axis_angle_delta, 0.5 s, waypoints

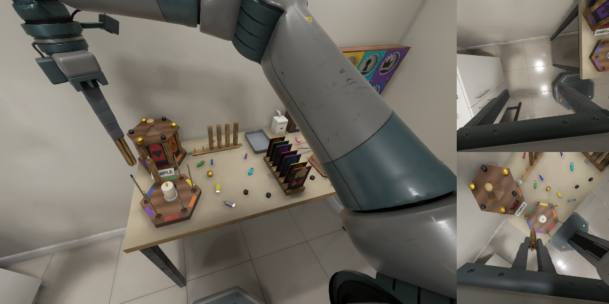R 514 152 306, 0 -1 -100, -87 -50 0, 19. L 458 537 295, 0 0 -100, 0 -100 0, 128. Base. Head -16 42. Camera 135 -19 527, 71 -21 -67, -27 -96 0

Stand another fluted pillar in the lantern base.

right position: -1.4 1.4 -11.2; rotation: 0.62 0.78 0.03 0.3; gripper: 0.0
left position: 0.0 0.0 0.0; rotation: 0.60 -0.80 -0.07 0.1
base: 0.0 0.0 0.0
